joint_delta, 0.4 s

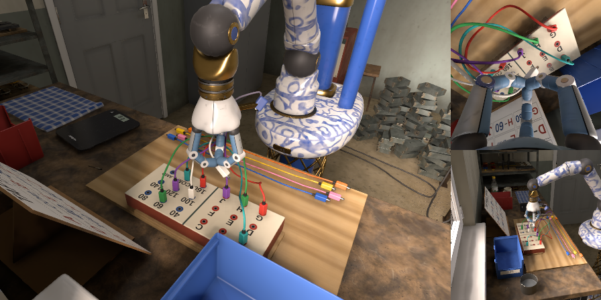R joints -3 31 -3 81 4 68 -25, 578 20 164, 0 4 -100, 91 41 1, 1, tips 0 -8 133, 6 4 130, -8 7 133. Torso joints 576. Base. Camera 968 263 521, -71 -41 -58, -52 85 3

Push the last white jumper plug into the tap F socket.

R415564434506410450570499t500508495i494496495m510492492 B500500500
